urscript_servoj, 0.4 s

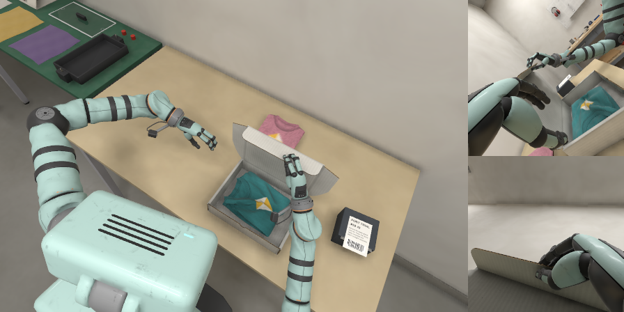R joints 32 14 -13 103 -51 20 76, 560 -34 1085, 65 76 -3, 5 -1 100, 0, tips 13 38 102, 18 48 105, 3 48 104. L joints 81 85 -82 97 -24 56 74, 501 222 1004, 9 -49 -86, -16 85 -50, 49, tips 12 -8 105, 18 -70 105, 3 -71 105. Torso joints 219. Base. Camera 104 -119 1745, 48 27 -84, 56 -82 5
servoj([0.5662, 0.2429, -0.2216, 1.7945, -0.8912, 0.3559, 1.3300]) # right
rq_move(255) # right
set_thumb([0.013, 0.038, 0.102]) # right
set_index([0.018, 0.048, 0.105]) # right
set_middle([0.003, 0.048, 0.104]) # right
servoj([1.4053, 1.4885, -1.4239, 1.6906, -0.4245, 0.9848, 1.2861]) # left
rq_move(99) # left
set_thumb([0.012, -0.008, 0.105]) # left
set_index([0.018, -0.070, 0.105]) # left
set_middle([0.003, -0.071, 0.105]) # left
set_torso([0.219])
set_base([0.000, 0.000, 0.0000])

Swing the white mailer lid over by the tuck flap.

servoj([0.5559, 0.2823, -0.2644, 1.8079, -0.8757, 0.2778, 1.4035]) # right
set_thumb([0.013, 0.037, 0.102]) # right
set_index([0.017, 0.049, 0.105]) # right
set_middle([0.004, 0.048, 0.104]) # right
servoj([1.4054, 1.4871, -1.4240, 1.6878, -0.4250, 0.9866, 1.2855]) # left
rq_move(98) # left
set_thumb([0.012, -0.009, 0.104]) # left
set_index([0.018, -0.071, 0.105]) # left
set_middle([0.003, -0.070, 0.105]) # left
set_base([0.000, 0.000, 0.0001])
